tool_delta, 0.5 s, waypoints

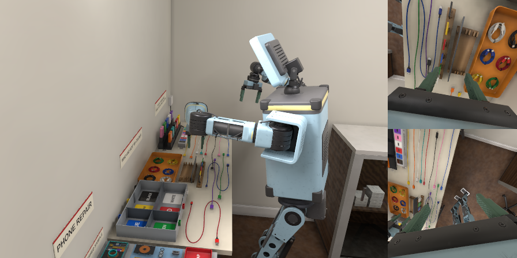R 367 532 1943, -15 98 -9, 91 17 39, 110. L 30 712 1609, 0 100 0, -99 0 11, 61. Base. Camera 872, 1 35 93, 100 -3 0

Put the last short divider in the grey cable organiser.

R500500500 L504502544500500501462 B499500500
